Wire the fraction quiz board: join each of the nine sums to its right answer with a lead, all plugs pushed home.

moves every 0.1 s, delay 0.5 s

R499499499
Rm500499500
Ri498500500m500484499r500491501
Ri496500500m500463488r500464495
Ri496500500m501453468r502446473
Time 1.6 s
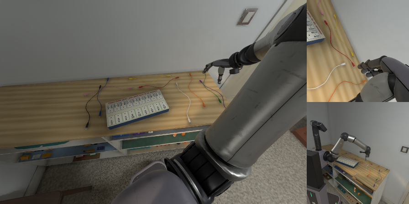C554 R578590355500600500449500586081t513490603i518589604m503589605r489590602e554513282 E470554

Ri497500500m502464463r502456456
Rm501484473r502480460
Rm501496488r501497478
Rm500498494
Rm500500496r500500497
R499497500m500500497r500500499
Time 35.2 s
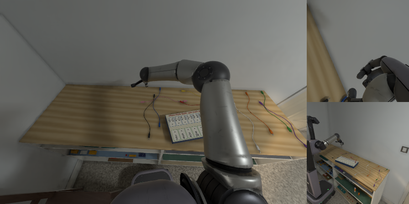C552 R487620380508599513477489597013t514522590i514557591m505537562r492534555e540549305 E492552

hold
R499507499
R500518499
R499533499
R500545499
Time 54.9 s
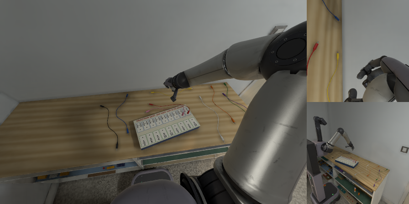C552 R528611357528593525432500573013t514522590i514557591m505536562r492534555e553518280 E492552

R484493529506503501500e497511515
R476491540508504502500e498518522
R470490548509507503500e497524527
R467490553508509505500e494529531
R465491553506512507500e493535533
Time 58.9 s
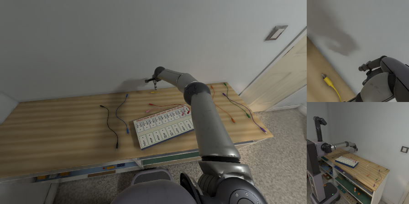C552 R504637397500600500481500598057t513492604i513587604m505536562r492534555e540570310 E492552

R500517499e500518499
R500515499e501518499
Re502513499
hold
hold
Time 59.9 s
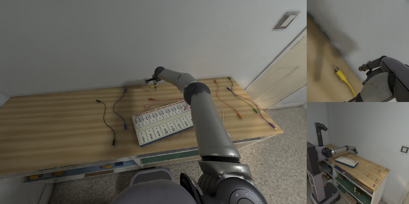C552 R504636396500600500481500598057t513492604i513587604m505536562r492534555e540570309 E492552

R489512499493504499500
R489520499491505499500
R493524499492505499500
R498520497495504499500
R500512496e477524493
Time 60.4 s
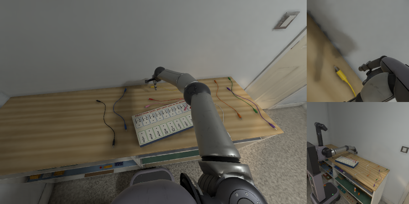C552 R504637396500600500481500598057t513492604i513587604m505536562r492534555e540570310 E492552

Re490511497
R501502498
hold
R500499499500500500500
hold
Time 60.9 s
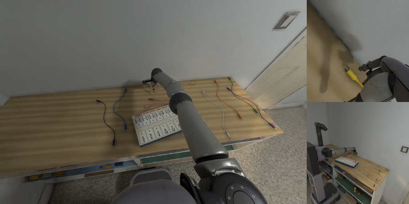C552 R501644396501599490487510599057t513492604i513587604m505536562r492534555e527583308 E492552

hold
R499501500502500500500e510497502
R499504499504500500500e525494505
R499507498505500500500e527493505
R500507497505500501500
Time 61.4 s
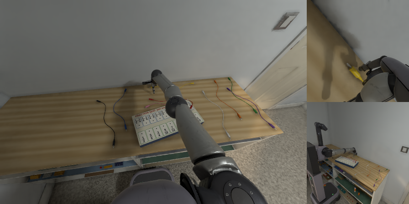C552 R501646396501599489488511599057t513492604i513587604m505536562r492534555e525586307 E492552

R500504492
R501501486500500500500
R502499482498500500500
R502498480497500500500
R502498480496500500500
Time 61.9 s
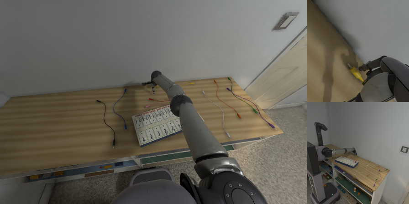C552 R501648396501600492488508599057t513492604i513587604m505536562r492534555e531585308 E492552

R502498480496500499500
R502498480496500499500
R502496481
R501488488498500500500
R501479496t500505500i500496501
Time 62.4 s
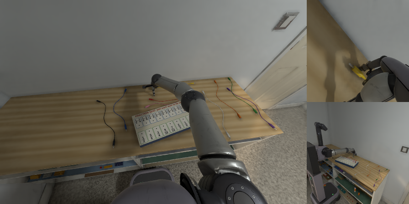C552 R501649391501600493488507599057t513492604i513587604m505536562r492534555e541579309 E492552

R502471508504499501500t500509498i500490497
R504470517508498501500t500512492i500487491
R506476523510498501500t500512487i500488486
R507485523509499501500t500510488i500491489
R504493516t500510493i501490495
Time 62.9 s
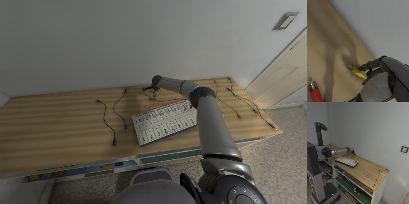C552 R502648383501599489488512599057t513492604i513587604m505536562r492534555e548574309 E492552

Rt500510497i501490499
R500499502t500506499i500495500
Ri500495500
hold
hold
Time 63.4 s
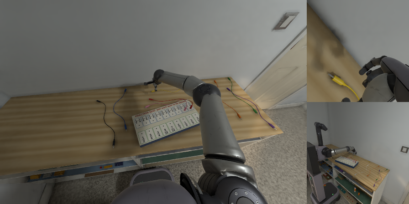C552 R504638391500600498486502599032t513508593i513569593m505536562r492534555e549571309 E492552

Rt500502500i500498500
hold
Rt501503500
Rt500501500i500498499
Rt501504499i501495498m500500498r500500498
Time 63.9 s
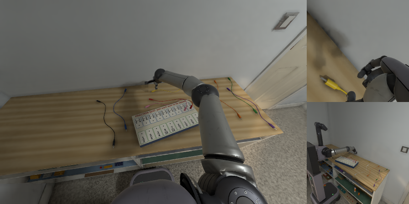C552 R505637393500600500486500599018t513517590i514559592m505536562r492534555e548572309 E492552

Rt500501500i500501500m500500501r500499500
R499498499m500500501r500500501
Rr500500501
Ri500501500
hold
hold
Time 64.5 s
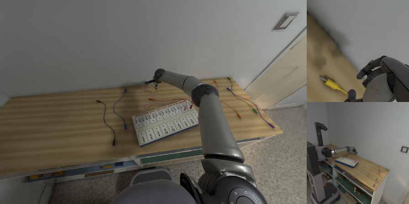C552 R505637393500600500486500599013t514520590i514556591m505536562r492534555e548572309 E492552

R497507499500495500500
R494517500500489500500
R491529500500484500500
R490536500500482500500
R493534500501487500500
R496527500501493500500
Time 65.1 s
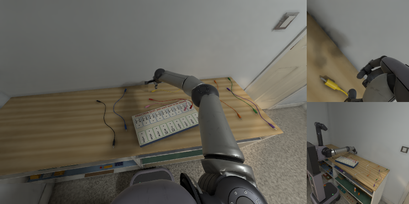C552 R505637393500600500486500599014t514521590i514558591m505536563r492534555e548571309 E492552

R498517499
R499509499500499500500t500504500i500496500
Rt501505500i501495500
hold
Ri501495500
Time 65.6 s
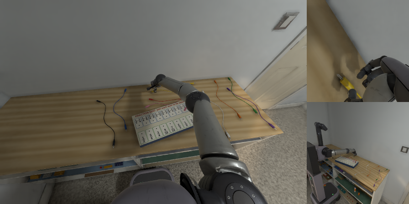C552 R502649393500600500466500594014t514521590i514558591m505536563r492534555e545581309 E492552

Ri500495500
R500498499t500501500i500495500
R500496499t500502500i500495500
R500492499t500503500i501495500
R499489499t500502498i501497498m500500499
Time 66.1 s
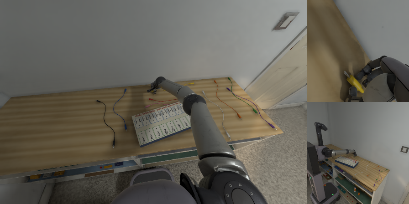C552 R502653393500600500465500594007t515525591i515553591m505536563r492534555e543585309 E492552

R499490499t501509495i502492494m500500498r500500498
Rt502515491i503487490m500500497
Rt502516491i503486490m500500497r500500497
Rt502516492i503485491m500500497
Rm500500497r500500498
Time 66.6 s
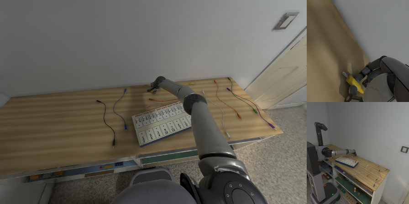C552 R502652393500600500465500594003t515526591i516547593m505536563r492534555e543584309 E492552

Rr500500498
R500496499i504485490m500500497r500500498
R500490499e501491500
R500481499i504485489m500500498r500500498e501482500
R499472499m500500498r500500498e501474500
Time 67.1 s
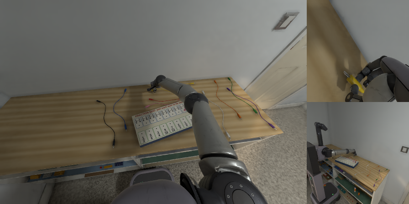C552 R502650393500600500465500594000t515529589i516547591m505537558r492534552e544583309 E492552

R499470499e501473500
R499471499e501474500
R500476499m500501499r500501499e500477500
R500476499e500477500
R500480499e498478499
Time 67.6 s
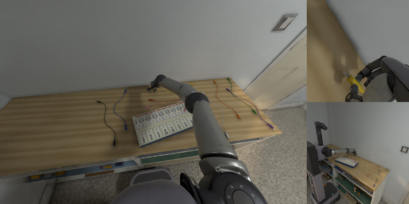C552 R502649393500600500465500594000t515529589i516546591m506537555r492534549e544583309 E492552

R499486499
Rr499501499
hold
hold
R499487498501499500500
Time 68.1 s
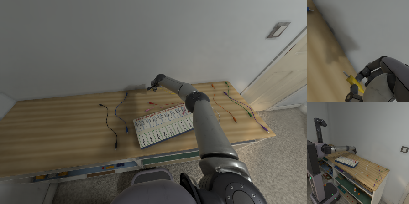C552 R502648393500600500465500594001t515529589i516546591m506538553r492535548e545582309 E492552

R499474498502498500500
R496455495504494497500
R491441491505491495500
R484429487507488492500
R478424482509487490500
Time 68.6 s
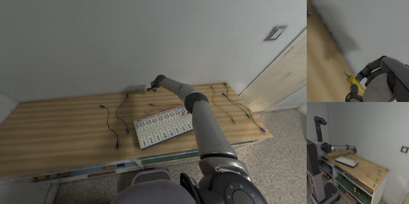C552 R502650393500600500465500594001t515529589i516546591m506538553r491536547e544582309 E492552

R474422478511487489500
R470424475512487488500
R464429470512487488500
R457436465512486487500
R449447459512485486500
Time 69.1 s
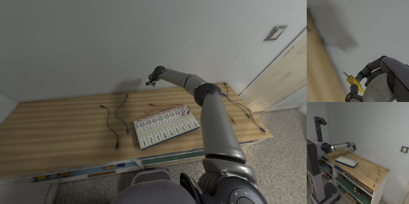C552 R498628391506600507454496589001t515529589i516546591m506538553r491536547e550570309 E492552

R442459454512484484500
R437474450511484483500
R434486448510485483500
R436495449510486484500e454487491
R441499453510487486500e455491490
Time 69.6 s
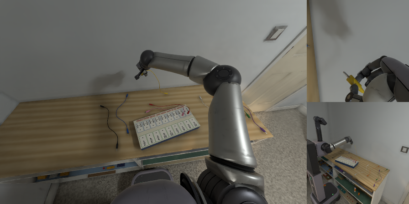C552 R484598380519594527437491577001t515529589i516546591m506538553r491536547e550550305 E492552

R452500461508490490500
R465500471505493494500
R479500483503496497500
hold
R497500497
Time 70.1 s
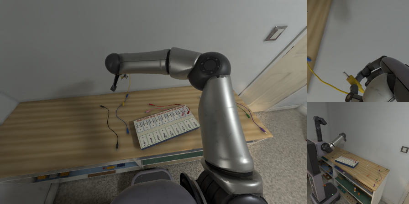C552 R459589360533582547420498560001t515529589i516546591m506538553r491536547e534539300 E492552

hold
hold
hold
B499500500
B491503500
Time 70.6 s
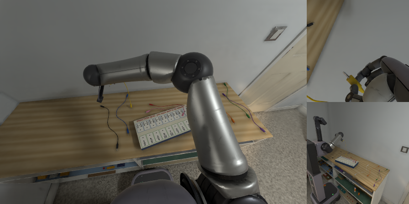C552 R447590352534576555415500553001t515529589i516546591m506538553r491536547e523537297 E492552

B478508500
Rt502515493i504484488 B469511500
B471510500
B483506500
hold
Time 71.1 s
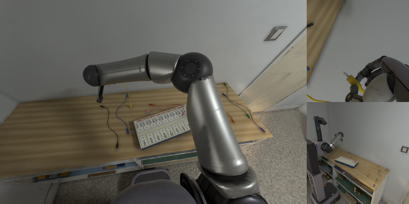C552 R447590351534576555415500553001t515529589i516546591m506538553r491536547e523537297 E492552

hold
hold
hold
hold
hold
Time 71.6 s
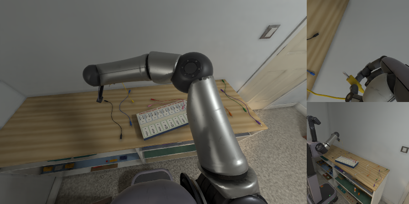C552 R447589352534576555415500553001t515529590i516546591m506538553r491536547e523538300 E492552

hold
hold
hold
R511502499504497498500
R525505499507494496500
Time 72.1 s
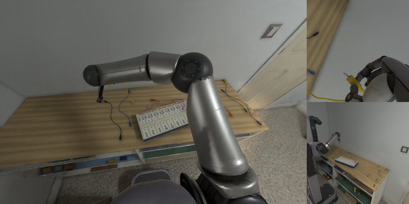C552 R447590351534576555415500553001t515529590i516546591m506538553r491536547e523537297 E492552

R546510500512491494500
R563514500515488493500
R575518500517487493500e568495499
R581520500516488494500e576504498
R584521500515489495500e580514495
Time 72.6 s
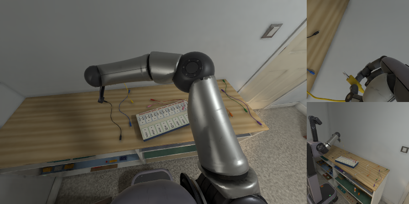C552 R449590351534575557414500551001t515529590i516546591m506538553r491536547e524537297 E492552

R584522500513491497500e582521489
R583524499511494498500e582529483
R582526498509496499500e580536475
R579532495507497499500e576542468
R576537493505498499500e571548461
